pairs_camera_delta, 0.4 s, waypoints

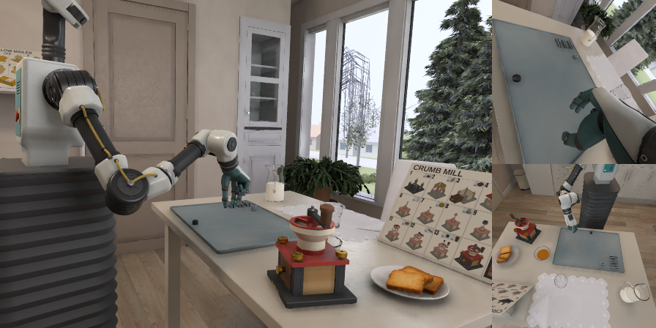R -51 128 1143, -7 100 4, 43 -1 90, 47, tips 15 16 124, 24 78 125, 7 78 126, -10 40 66, -22 39 59. Base. Camera 1143, 3 -99 -12

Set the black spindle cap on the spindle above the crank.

position x=-104 y=+35 z=+102 rotation rx=+4.3 ry=-22.3 rz=-3.5 grip=+1 thumb thumb_x=+0 thumb_y=+0 thumb_z=+0 index index_x=+0 index_y=+0 index_z=+0 middle middle_x=+0 middle_y=+0 middle_z=+0 ring ring_x=+0 ring_y=+0 ring_z=+0 little little_x=+0 little_y=+0 little_z=+0 | base forward=+0 left=+0 turn_left=+0.0
